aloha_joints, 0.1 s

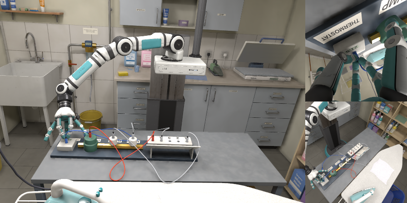R joints 61 84 45 -123 -55 67, 565 -561 72, 68 19 -71, 68 18 71, 6, tips 0 -7 144, 98 -32 140, 9 9 147, -9 9 147, -98 -32 141. Torso joints 892. Base. Camera 1527 -186 706, -91 5 -40, 3 100 6
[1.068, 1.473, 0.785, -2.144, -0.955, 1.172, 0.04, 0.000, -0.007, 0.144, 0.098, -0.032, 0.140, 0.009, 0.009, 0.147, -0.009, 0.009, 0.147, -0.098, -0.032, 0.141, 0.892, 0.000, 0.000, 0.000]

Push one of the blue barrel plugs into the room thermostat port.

[1.069, 1.491, 0.770, -2.148, -0.955, 1.173, 0.00, 0.000, -0.007, 0.144, 0.098, -0.032, 0.140, 0.004, 0.007, 0.144, -0.004, 0.006, 0.144, -0.098, -0.032, 0.141, 0.892, 0.000, 0.000, 0.000]
